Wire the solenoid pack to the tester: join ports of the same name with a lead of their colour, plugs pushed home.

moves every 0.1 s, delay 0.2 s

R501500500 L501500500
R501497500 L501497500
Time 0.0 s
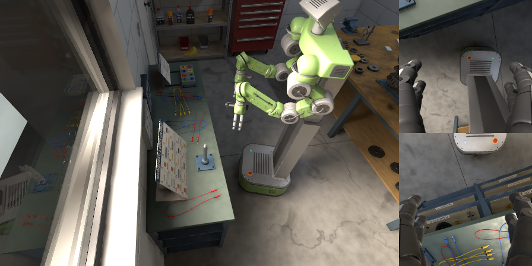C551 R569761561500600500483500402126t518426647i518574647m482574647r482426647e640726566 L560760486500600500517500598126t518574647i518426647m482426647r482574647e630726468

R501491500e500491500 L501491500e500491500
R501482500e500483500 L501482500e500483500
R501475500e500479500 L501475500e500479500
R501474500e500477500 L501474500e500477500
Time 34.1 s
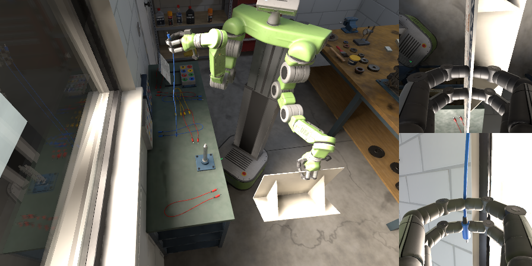C551 R462636501410525536463500407000t518494630i518505630m482510628r482489628e528692503 L634752386500600499510499401000t518513629i518498629m482498629r482513630e626716459

hold
hold
hold
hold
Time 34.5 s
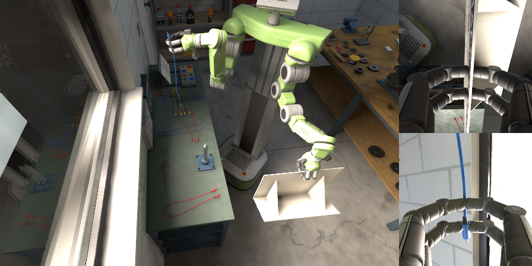C551 R462636501410525536463500407000t518494630i518505630m482510628r482489628e528692503 L634752386500600499510499401000t518513629i518498629m482498629r482513630e626716459

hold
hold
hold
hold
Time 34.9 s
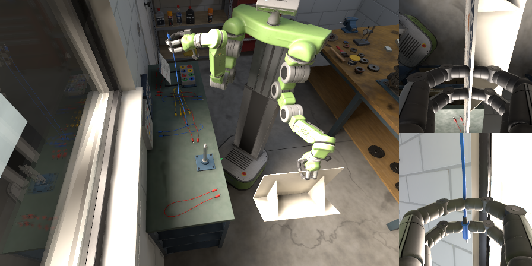C551 R462636501410525536463500407000t518494630i518505630m482510628r482489628e528692503 L634752386500600499510499401000t518513629i518498629m482498629r482513630e626716459

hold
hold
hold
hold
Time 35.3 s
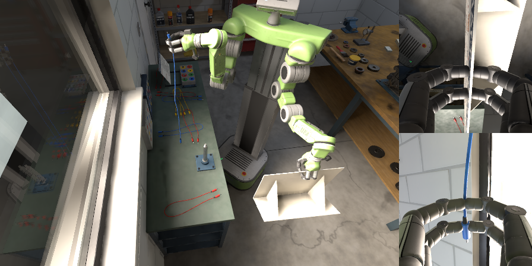C551 R462636501410525536463500407000t518494630i518505630m482510628r482489628e528692503 L634752386500600499510499401000t518513629i518498629m482498629r482513630e626716459

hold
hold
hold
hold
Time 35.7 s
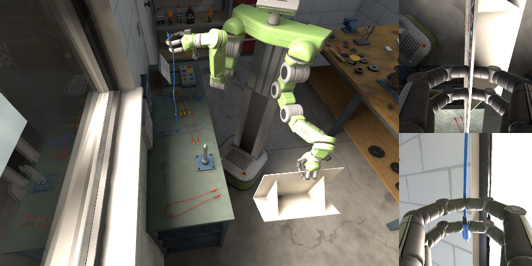C551 R462636501410525536463500407000t518494630i518505630m482510628r482489628e528692503 L634752386500600499510499401000t518513629i518498629m482498629r482513630e626716459

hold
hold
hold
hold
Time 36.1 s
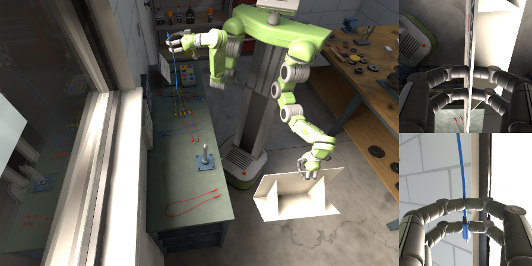C551 R462636501410525536463500407000t518494630i518505630m482510628r482489628e528692503 L634752386500600499510499401000t518513629i518498629m482498629r482513630e626716459

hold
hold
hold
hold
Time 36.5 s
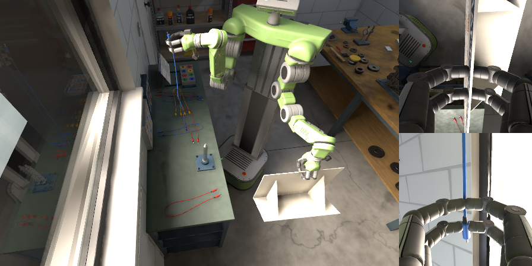C551 R462636501410525536463500407000t518494630i518505630m482510628r482489628e528692503 L634752386500600499510499401000t518513629i518498629m482498629r482513630e626716459

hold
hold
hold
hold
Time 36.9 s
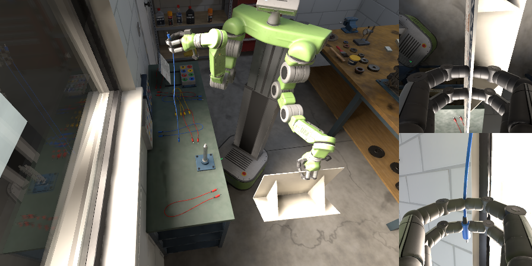C551 R462636501410525536463500407000t518494630i518505630m482510628r482489628e528692503 L634752386500600499510499401000t518513629i518498629m482498629r482513630e626716459

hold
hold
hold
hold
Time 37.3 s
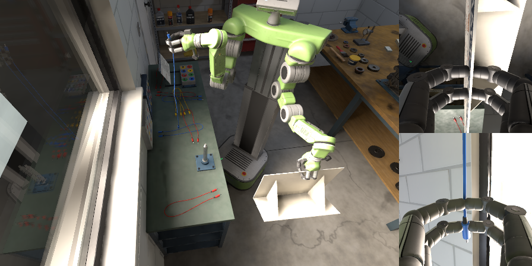C551 R462636501410525536463500407000t518494630i518505630m482510628r482489628e528692503 L634752386500600499510499401000t518513629i518498629m482498629r482513630e626716459

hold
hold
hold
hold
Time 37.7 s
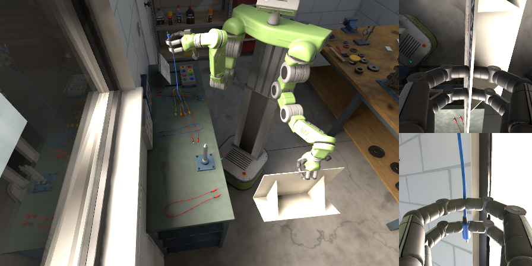C551 R462636501410525536463500407000t518494630i518505630m482510628r482489628e528692503 L634752386500600499510499401000t518513629i518498629m482498629r482513630e626716459

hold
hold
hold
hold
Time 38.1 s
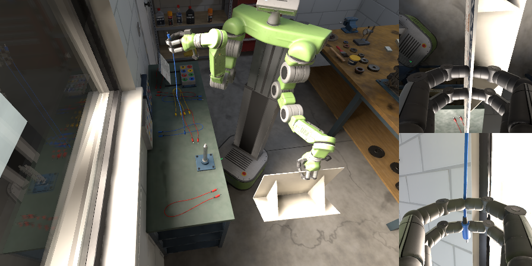C551 R462636501410525536463500407000t518494630i518505630m482510628r482489628e528692503 L634752386500600499510499401000t518513629i518498629m482498629r482513630e626716459

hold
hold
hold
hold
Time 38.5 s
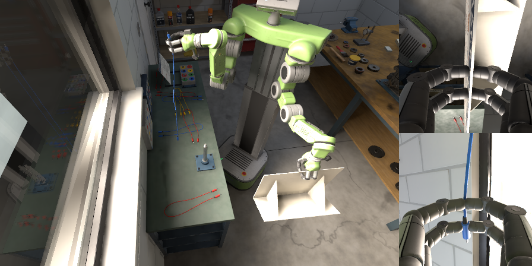C551 R462636501410525536463500407000t518494630i518505630m482510628r482489628e528692503 L634752386500600499510499401000t518513629i518498629m482498629r482513630e626716459

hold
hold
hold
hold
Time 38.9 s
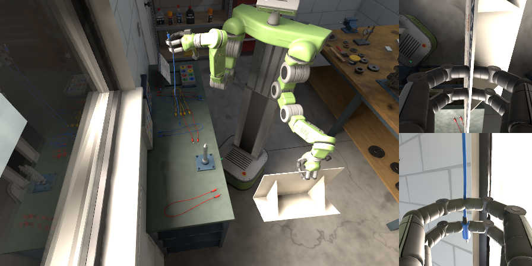C551 R462636501410525536463500407000t518494630i518505630m482510628r482489628e528692503 L634752386500600499510499401000t518513629i518498629m482498629r482513630e626716459

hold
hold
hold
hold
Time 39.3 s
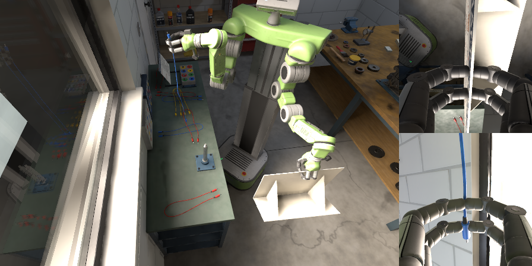C551 R462636501410525536463500407000t518494630i518505630m482510628r482489628e528692503 L634752386500600499510499401000t518513629i518498629m482498629r482513630e626716459

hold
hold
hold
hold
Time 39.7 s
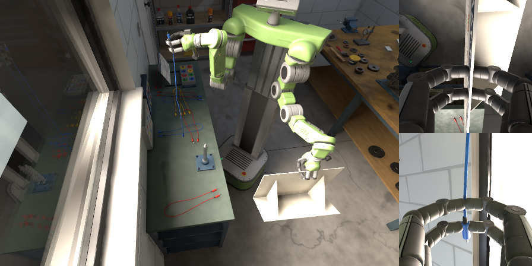C551 R462636501410525536463500407000t518494630i518505630m482510628r482489628e528692503 L634752386500600499510499401000t518513629i518498629m482498629r482513630e626716459

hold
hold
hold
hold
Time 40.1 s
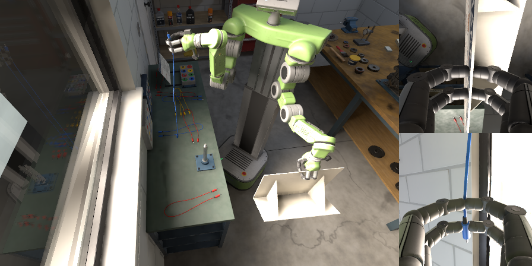C551 R462636501410525536463500407000t518494630i518505630m482510628r482489628e528692503 L634752386500600499510499401000t518513629i518498629m482498629r482513630e626716459

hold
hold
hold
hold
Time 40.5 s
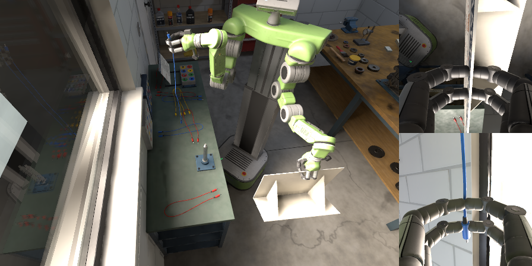C551 R462636501410525536463500407000t518494630i518505630m482510628r482489628e528692503 L634752386500600499510499401000t518513629i518498629m482498629r482513630e626716459

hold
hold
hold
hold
